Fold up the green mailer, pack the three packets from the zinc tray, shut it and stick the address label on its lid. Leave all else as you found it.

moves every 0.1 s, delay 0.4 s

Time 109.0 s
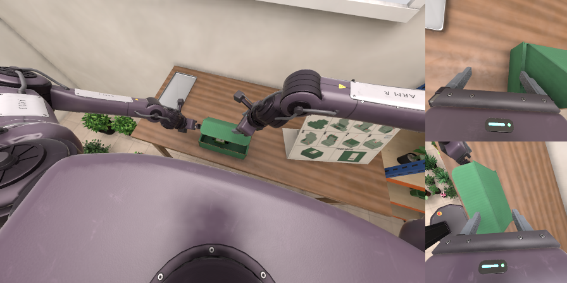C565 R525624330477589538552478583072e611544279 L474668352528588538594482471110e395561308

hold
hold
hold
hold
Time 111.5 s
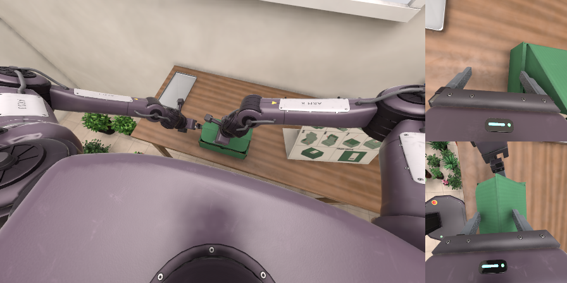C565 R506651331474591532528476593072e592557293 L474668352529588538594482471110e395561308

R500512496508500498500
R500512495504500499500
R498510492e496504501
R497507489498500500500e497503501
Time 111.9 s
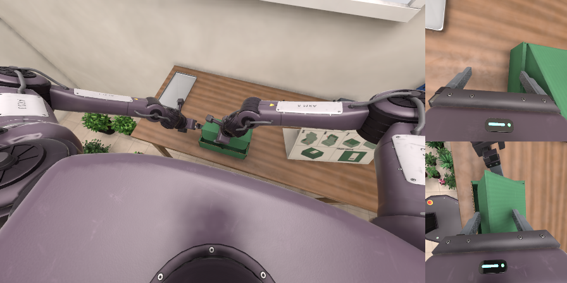C565 R507656333475590535528472592072e591560292 L474668352529588538594482471110e395561308

R497506486493500502500e499503500
R497506486488500504500e500504499
R497506487486500505500e500503499
R497507489486500504500
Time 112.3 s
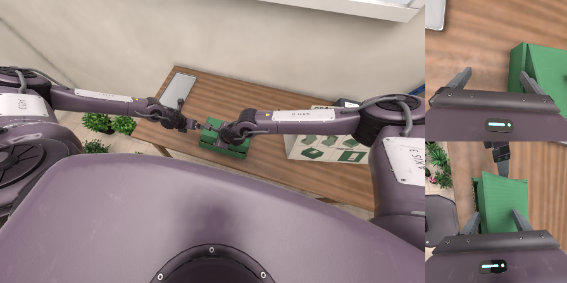C565 R507660332476588540527466590073e590563292 L474668352528588538594482471110e395562308

R498508492488499503500
R499509494492499503500
R500508497496500502500
R500506498
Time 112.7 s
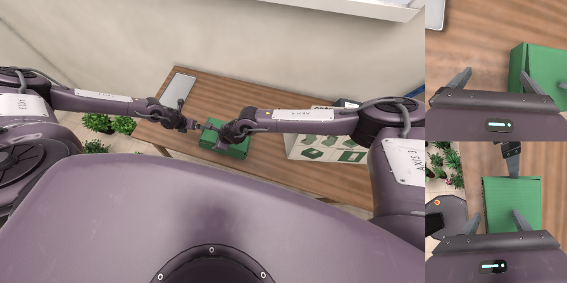C565 R505663327472592526529482594072e590564292 L474668352529588538594482471110e395561307

R500503499
R500499499 L499502499
R501485499501500500500 L500488498
R502472500503500499460 L501475498500499502496
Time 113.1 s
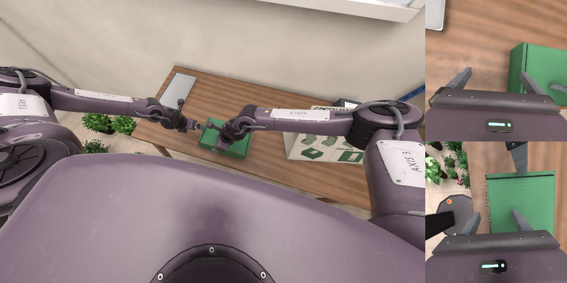C565 R505666325469594517529492596072e589566292 L474668352529588538594482471110e395561307

R509475498502502499460 L506473500499496495500
R516485495500503499460 L509481502497492489496
R519489495499503499460e512490495 L511486503495490487500
R520490496498503499460e512489495 L511487504495490486496
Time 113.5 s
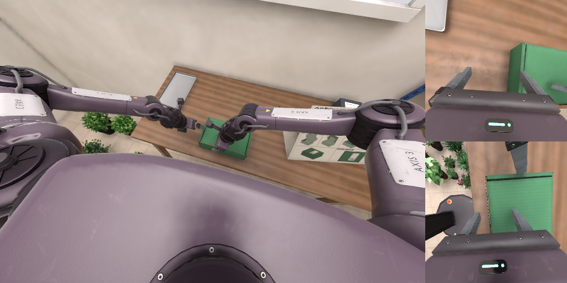C565 R505662325469594518529491595072e590566291 L474665351527589538594483471110e394561306

R520491496498503499461 L511487505496491485500e496496496
R520490496499504499500 L511487505496491485496
R520490495499504500500 L511486505496490485500
R520490495498503500500 L510488503495490485496
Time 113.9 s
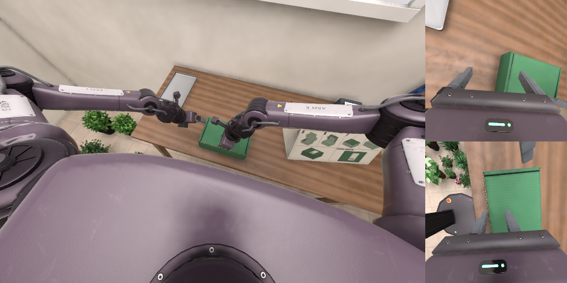C565 R511655324472594519532491594032e595560289 L478657353537585537593467484102e391558304

R520490496498503499500 L510491504495491485500
R520491495498503499500 L510496505496491485496
R520491496498503499500 L510498505496490486500
R519490496499503499500 L511497505496490486496
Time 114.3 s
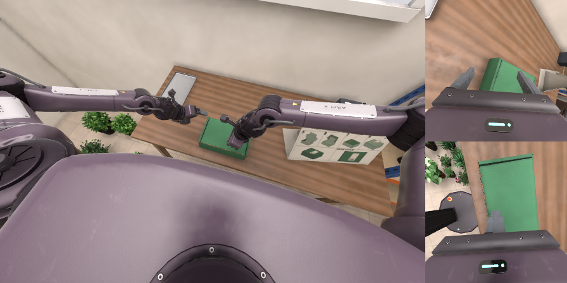C565 R520651322473595518538493592000e602557285 L482651355550578538584446501094e389557301

R520490495499504499500 L511497505496490485500
R520490495498504499500 L510497504495491485496
R520490496498503499500e509490491 L510497504495491485500
R519491495499503500500 L509497505496490485496
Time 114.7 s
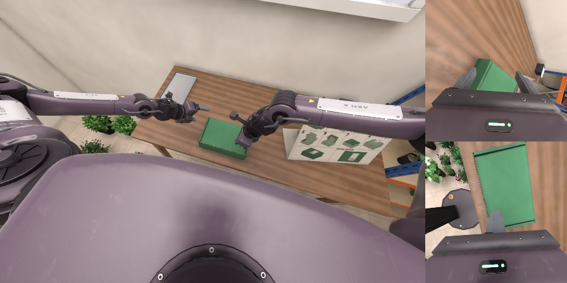C565 R529647321476596517542495591000e608554281 L487649358561568541569429516086e388559300

R520491495499504499500 L509498505496490486500
R520490495498503499500 L509498505496490486496
R520490496498503499500 L509498505496490485500e509512506
R520490496498503499500 L509499505496490485496e510512507
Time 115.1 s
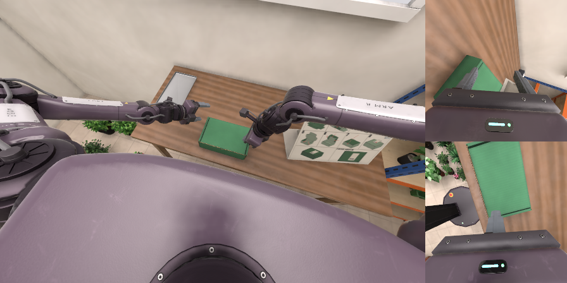C565 R537643320478596516546496589000e613550276 L491648361569556546547417531078e389562300

R519490495498503499500 L510498505496491485500e509515504
R519490495499504499500 L510499505495491486496e505525493
R520490495499504499500 L509498505495490486500e503535482
R520490495498503500500 L507499504496490485496e503539476
